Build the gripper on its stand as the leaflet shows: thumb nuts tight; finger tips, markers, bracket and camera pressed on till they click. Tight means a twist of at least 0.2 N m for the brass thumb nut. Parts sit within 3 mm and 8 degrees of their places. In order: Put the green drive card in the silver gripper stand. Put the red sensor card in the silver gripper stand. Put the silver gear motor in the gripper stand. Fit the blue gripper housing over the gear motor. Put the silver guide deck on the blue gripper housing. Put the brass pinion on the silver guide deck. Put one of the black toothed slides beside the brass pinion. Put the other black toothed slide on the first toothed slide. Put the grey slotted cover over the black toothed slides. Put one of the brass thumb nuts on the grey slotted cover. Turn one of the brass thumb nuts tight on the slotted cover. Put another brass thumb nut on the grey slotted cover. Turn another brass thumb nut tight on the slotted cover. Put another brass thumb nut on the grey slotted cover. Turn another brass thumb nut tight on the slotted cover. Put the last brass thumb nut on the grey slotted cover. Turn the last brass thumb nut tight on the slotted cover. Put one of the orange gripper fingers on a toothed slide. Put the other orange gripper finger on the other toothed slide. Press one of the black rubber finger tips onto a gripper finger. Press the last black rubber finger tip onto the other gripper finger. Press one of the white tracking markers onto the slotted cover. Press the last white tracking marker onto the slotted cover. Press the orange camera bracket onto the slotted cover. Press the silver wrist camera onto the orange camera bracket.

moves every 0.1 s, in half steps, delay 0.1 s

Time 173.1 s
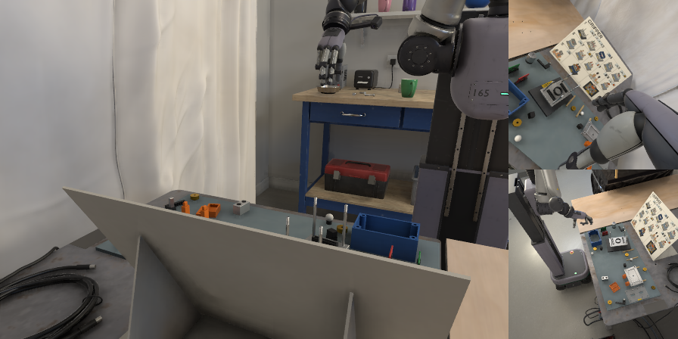C518 R545516462500600500455500411081t513490603i520589604m505590605r491534563e611436459

Rr500500495
R506506493500486500500t500508501i500489501m500492500e487502491
R512520480500462500500t500512501i500485501m500488500e463508472
R519538465500434500500t500512501m500488500e439510467
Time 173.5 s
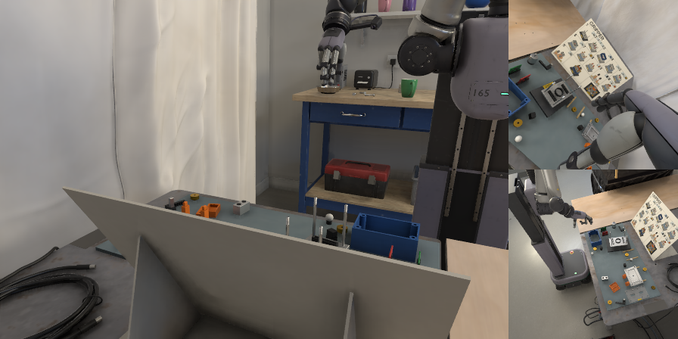C518 R545516461500600500459500409079t513493604i520583605m505586605r492533556e611436459

R525556450500408500500t500512500i500489500m500488500
R534572435500396500500t500512500i500488500m500488500
R540584426498398500500t500513500i500488500m500488500
R545590417498412500500t500512500i500489500m500488500
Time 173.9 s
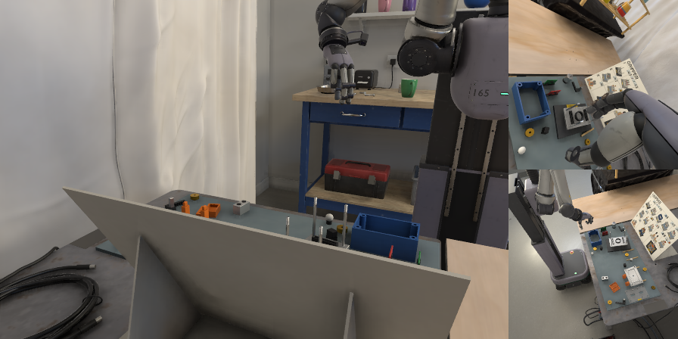C518 R550527452500600501512501401049t513508605i520567606m505571605r492533556e599437454

R548594414498434500500t500511500i500488500m500488500
R548594414498450500500t500510500i500495500m500488500
R548594416500460502500t500509500i500494500m500495500e462538457
R548594416500462502500t500503500m500496500e462544457
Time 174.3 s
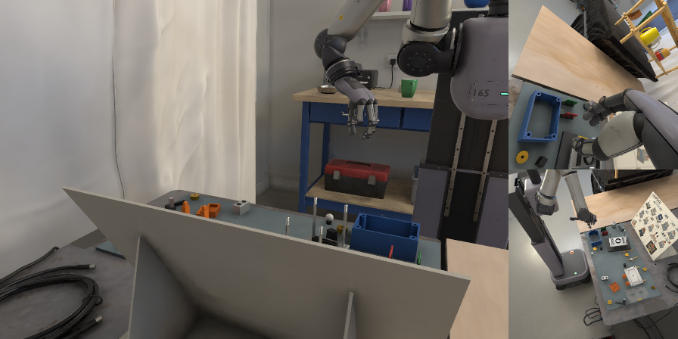C518 R557544437501600500551500414023t513521605i520556606m505556606r492533556e589442448

R548596416500464502500i500498500
R548596414498464500500t501507498i500495499m500494499r500500499
R548596414498464500500t500502500i500500499m500499500
R548594416500464500500
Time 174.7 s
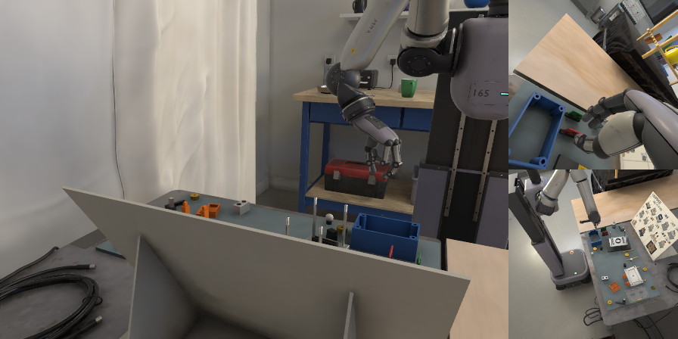C518 R565561422500600500569500428014t513526604i520552605m505552605r492533556e583451439

R546594415500464502500i500502500
R545592417500464502500
R544588423498466500500
R538574436498472500500
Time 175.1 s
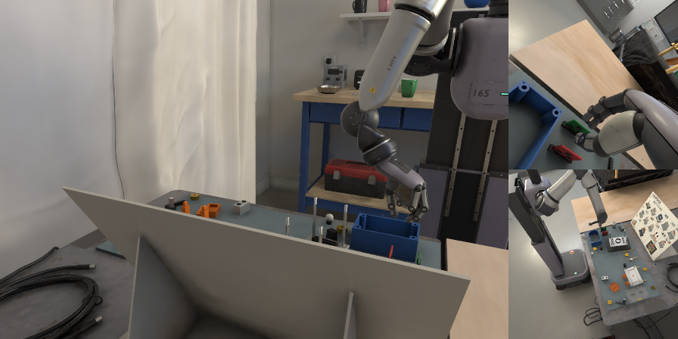C518 R573577407500600501584500445016t513525605i520554605m505554605r492533555e582465428

R528554453498480500500
R519534469500486502500
hold
hold
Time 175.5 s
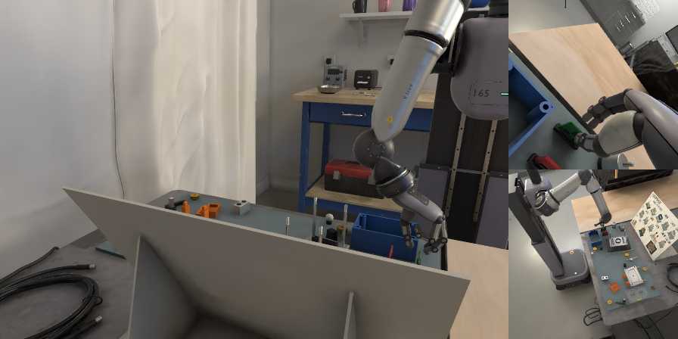C518 R577587399500600500590500456016t513525605i520554605m505554605r492533555e584477422

hold
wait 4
R502496500
hold
hold
